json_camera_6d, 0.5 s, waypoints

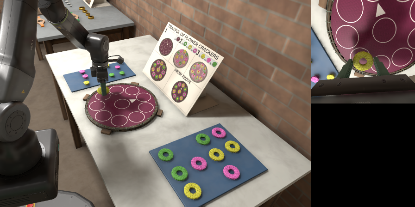R -242 -69 1137, -4 78 63, 26 61 -74, 57. Base. Camera 739, 4 -77 -63
{"arm": {"position": [-0.242, -0.069, 1.137], "rotation": [0.964, -0.135, 0.230, 0.263, 0.615, -0.744], "gripper": 0.057}, "base": [0.000, 0.000, 0.000]}

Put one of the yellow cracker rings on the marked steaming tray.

{"arm": {"position": [-0.252, -0.065, 1.153], "rotation": [0.964, -0.133, 0.232, 0.263, 0.621, -0.738], "gripper": 0.055}, "base": [0.000, 0.000, 0.000]}
